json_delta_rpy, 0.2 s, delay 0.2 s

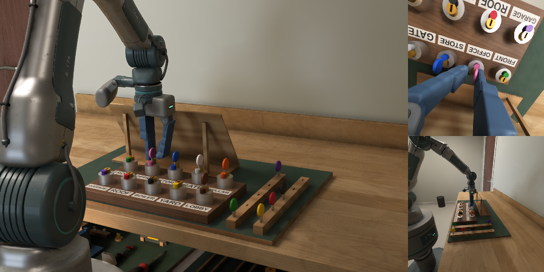R 446 292 79, 0 1 -100, -34 94 1, 18. Camera -228 -723 498, 61 74 -30, 76 -65 -5

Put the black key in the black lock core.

{"arm": {"position": {"x": 1.5, "y": -6.2, "z": 16.8}}}
